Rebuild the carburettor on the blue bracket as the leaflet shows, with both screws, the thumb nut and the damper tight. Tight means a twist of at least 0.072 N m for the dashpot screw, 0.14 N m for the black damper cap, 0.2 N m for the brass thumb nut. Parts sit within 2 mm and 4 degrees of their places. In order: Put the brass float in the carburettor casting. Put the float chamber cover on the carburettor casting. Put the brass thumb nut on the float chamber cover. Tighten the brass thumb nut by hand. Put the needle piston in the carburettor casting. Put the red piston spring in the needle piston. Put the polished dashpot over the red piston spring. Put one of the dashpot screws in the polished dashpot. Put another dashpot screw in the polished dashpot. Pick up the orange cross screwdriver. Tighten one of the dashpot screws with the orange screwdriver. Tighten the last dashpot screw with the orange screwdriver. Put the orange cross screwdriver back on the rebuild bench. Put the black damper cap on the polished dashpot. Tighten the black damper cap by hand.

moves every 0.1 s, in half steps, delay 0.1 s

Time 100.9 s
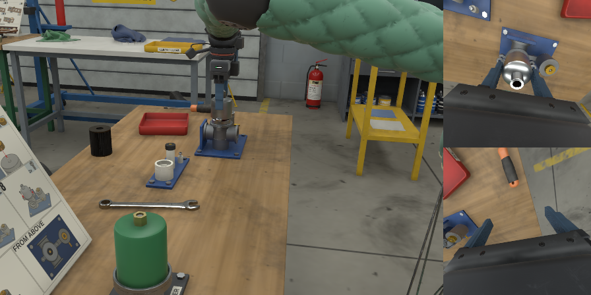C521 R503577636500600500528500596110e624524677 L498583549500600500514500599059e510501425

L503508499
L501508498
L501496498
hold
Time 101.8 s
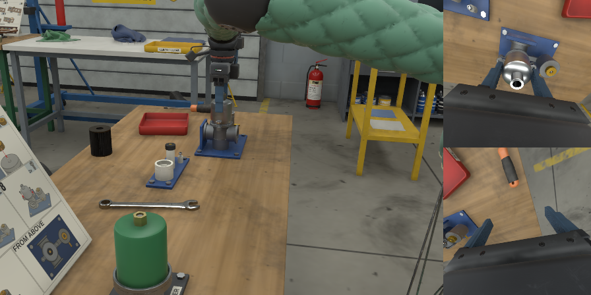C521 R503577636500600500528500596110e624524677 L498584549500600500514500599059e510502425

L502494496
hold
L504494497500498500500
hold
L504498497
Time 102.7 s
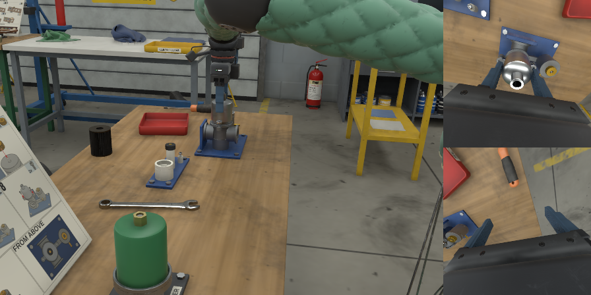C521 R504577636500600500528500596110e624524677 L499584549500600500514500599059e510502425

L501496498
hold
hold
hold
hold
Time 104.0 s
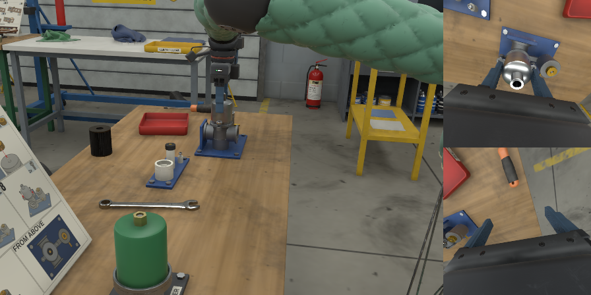C521 R503577636500600500528500596110e624524677 L499584549500600500514500599059e510502425

hold
hold
L500496500
hold
L499498497
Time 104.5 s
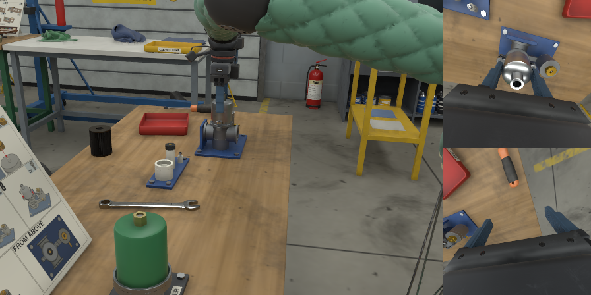C521 R503577636500600500528500596110e624524677 L498584549500600500514500599059e510502425

L500498496
L501496494
L503496495
L505496496
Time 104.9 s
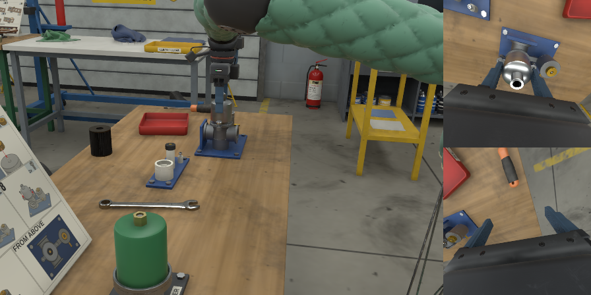C521 R503577636500600500528500596110e624524677 L498584549500600500514500599059e510503425

L505496498
hold
L503496499
L502496501
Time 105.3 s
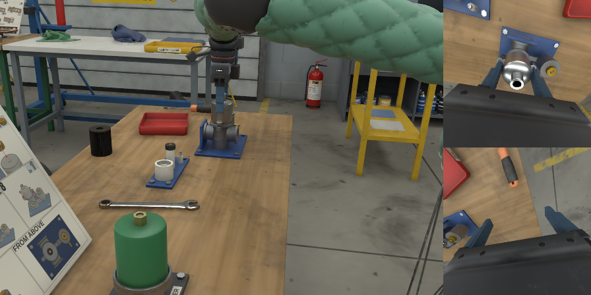C521 R503577636500600500528500596110e624524677 L499584549500600500514500599059e510502425

hold
L500498500
L499498497
hold
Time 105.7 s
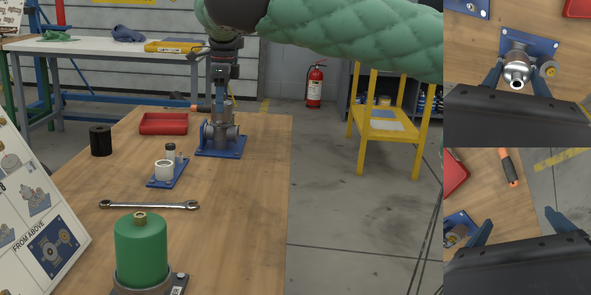C521 R503577636500600500528500596110e624524677 L498584549500600500514500599059e510503425

hold
L504496497
hold
L502496496
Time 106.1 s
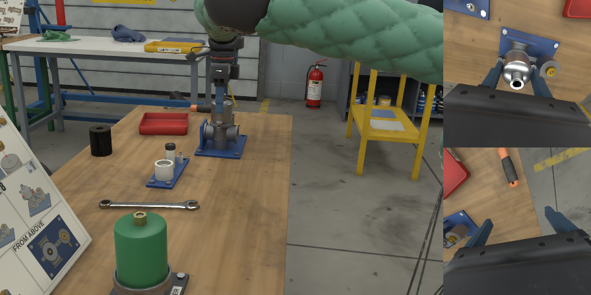C521 R503577636500600500528500596110e624524677 L499584549500600500514500599059e510503425

L502496496
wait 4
L501500498
L501506498
L501508498
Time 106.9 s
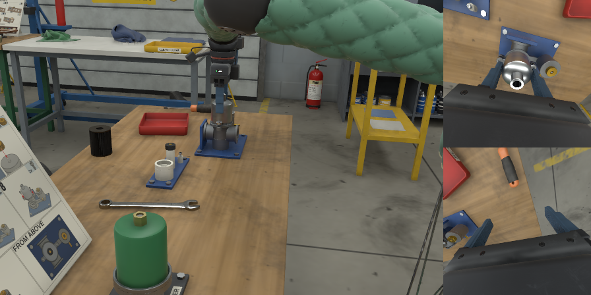C521 R503577636500600500528500596110e624524677 L499585549500600500514500599059e510503425

L502506496
L502502496
L502496496
hold
hold
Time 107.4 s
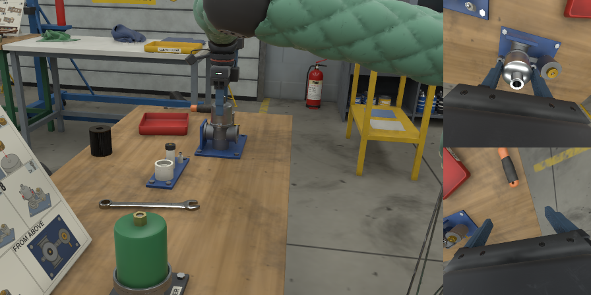C521 R503577636500600500528500596110e624524677 L498586549500600500514500599059e509504425

hold
hold
hold
L501498498500500500513
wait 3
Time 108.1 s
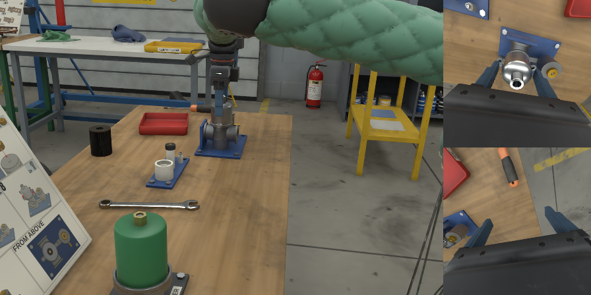C521 R503577636500600500528500596110e624524677 L498586549501600500514500599072e509504425

L502496496
L504486497
L503472499
L501452498
L502434496
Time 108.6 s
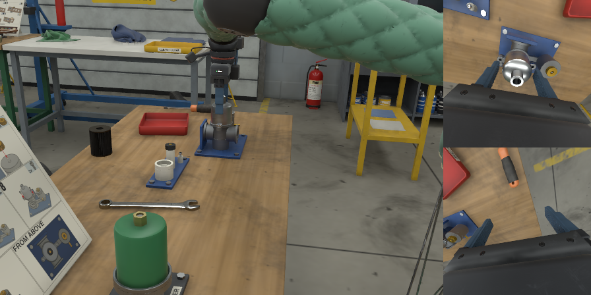C521 R503577636500600500528500596110e624524677 L499583549500600500514500599072e510502425

L497430492500492500500e507474499
L489444486500480500500
L475472469500464500500
L461500453500450500500
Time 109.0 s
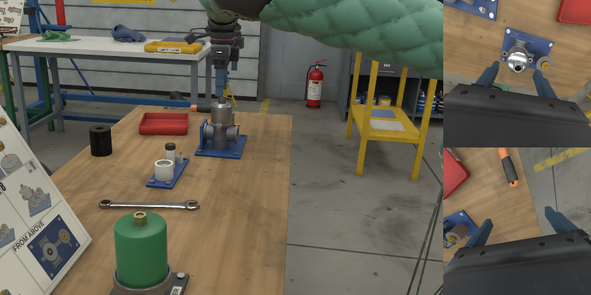C521 R504577636500600500528500596110e624524677 L498571548500600500507500600072e512497423

L453524442500434500500e500510469
L450540440500422500500e500512473
L451548443499416502500
L456552446499414502500
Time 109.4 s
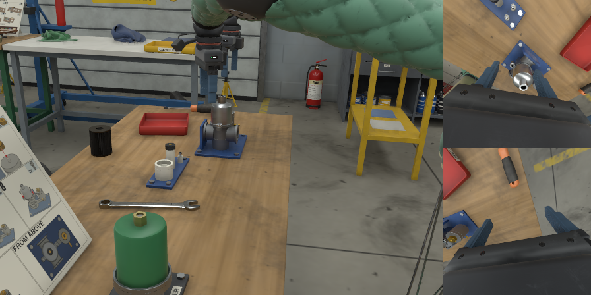C521 R503577636500600500528500596110e624524677 L487577536501600500456500590072e513497413

L458558447500410500500e495526484
L458564447502412501500e495528484
L461564453501420503500e493530492
L466566458499430502500e492532498
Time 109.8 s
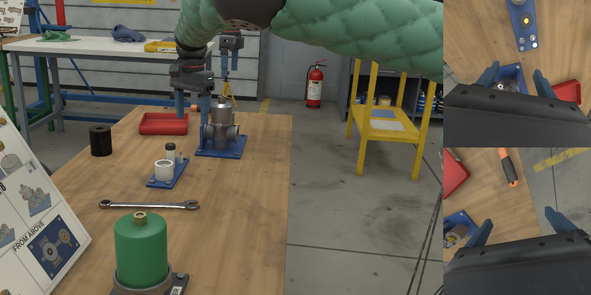C521 R503577636500600500528500596110e624524677 L479588527500600500415500552072e513500408

L478554473500452500500
L489540483500470500500
L498516495500486500500
L502504496
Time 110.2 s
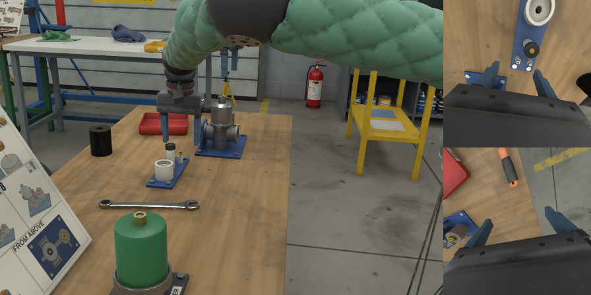C521 R503577636500600500528500596110e624524677 L473601521500600500401500515072e512505406

hold
hold
L501496498502500501460
L501498498502500501460
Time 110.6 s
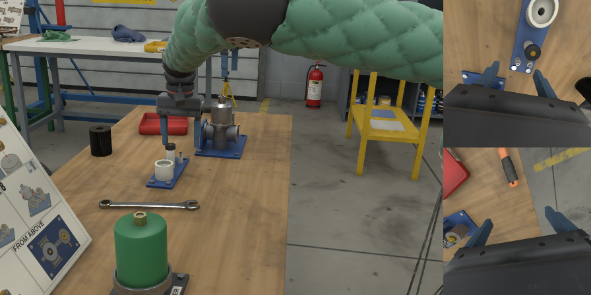C521 R503577636500600500528500596110e624524677 L473601521500600500401500514072e512505406

L501498498500500500460
L502498496500500500460
L501496498500500500473
hold
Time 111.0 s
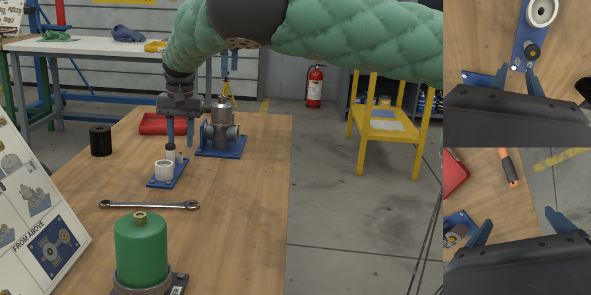C521 R503577636500600500528500596110e624524677 L473601520500600500401500514022e512505406

hold
L502504496
L502514496
L502520496
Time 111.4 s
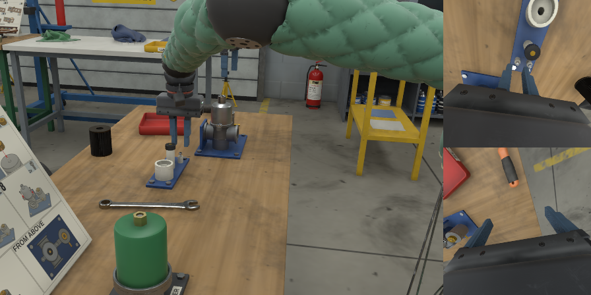C521 R503577636500600500528500596110e624524677 L473602521500600500401500514021e512506406

L501522498
L501520498
L501516498
Le494512515
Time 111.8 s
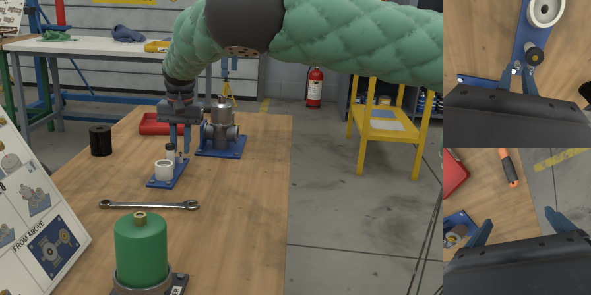C521 R503577636500600500528500596110e624524677 L473607521500600500401500514021e511508407

L502502496
hold
hold
L501496498500500500479
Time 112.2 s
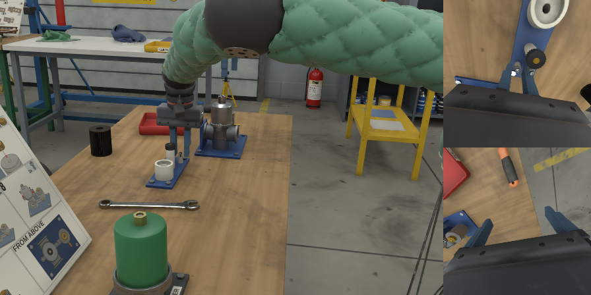C521 R503577636500600500528500596110e624524677 L473608520500600500401500514021e511508407

hold
hold
hold
hold
hold
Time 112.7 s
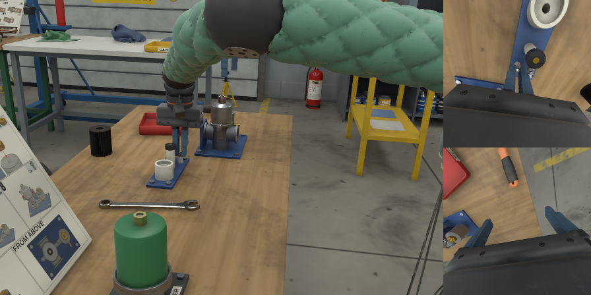C521 R503577636500600500528500596110e624524677 L473608520500600500401500514008e511508407

L501484498
L503468499
L509444509e502480514
L519424521e501472523
L531408541e502464535
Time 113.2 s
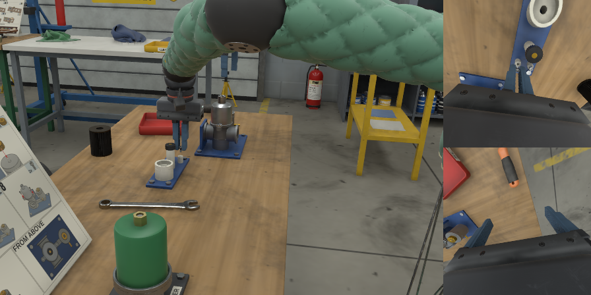C521 R503577636500600500528500596110e624524677 L474600522500600500401500514008e512503407

L541400555e503460547
L549398566e502460557
L552406570e502462562
L557414577e504462572
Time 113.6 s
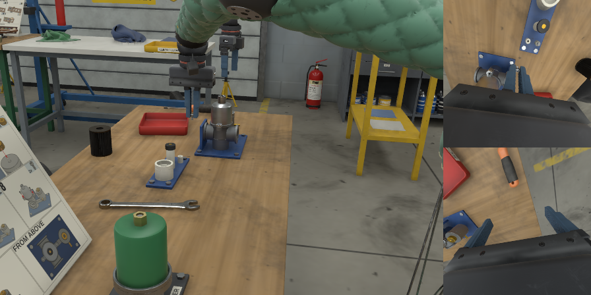C521 R504577636500600500528500596110e624524677 L481582532500600500401500514008e514495413

L560428580
L559452582
L553488572
L542532558e490520571
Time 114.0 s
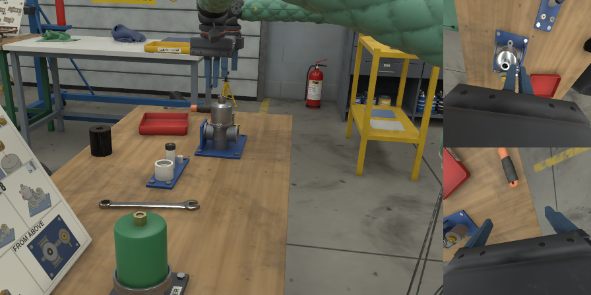C521 R504577636500600500528500596110e624524676 L495567551500600500401500514008e515486430

L531566541e487534556
L519580521e484544544
L510576507
L504556500
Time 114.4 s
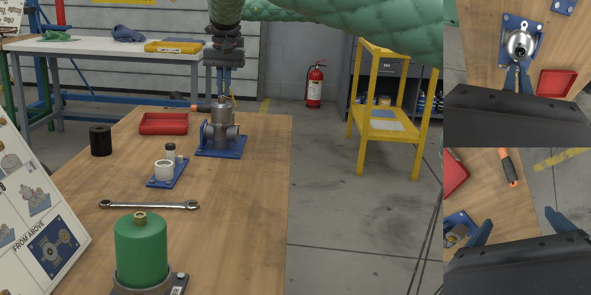C521 R503577636500600500528500596110e624524676 L500581559500600500401500514008e513492438

L504536497
L503514499
hold
hold
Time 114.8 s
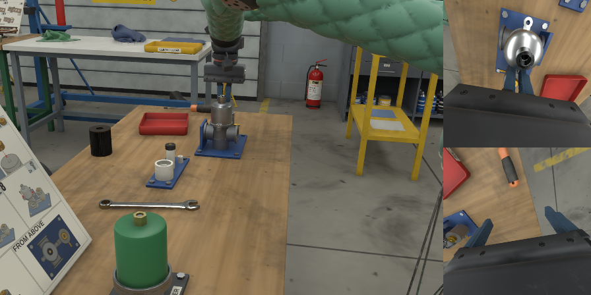C521 R504577636500600500528500596110e624524677 L500588560500600500401500514008e512495439

hold
L500498496
L500500496
L500504496
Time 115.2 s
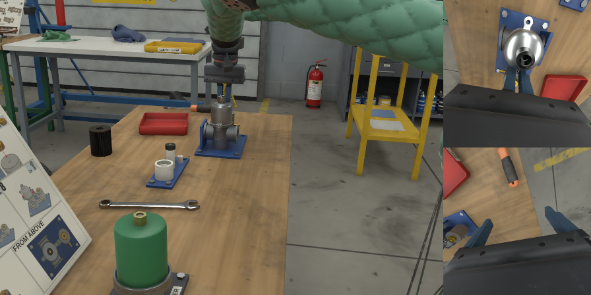C521 R503577636500600500528500596110e624524677 L500588560500600500401500514008e512495439

L501506498
L501508498
L502508496
L502506496
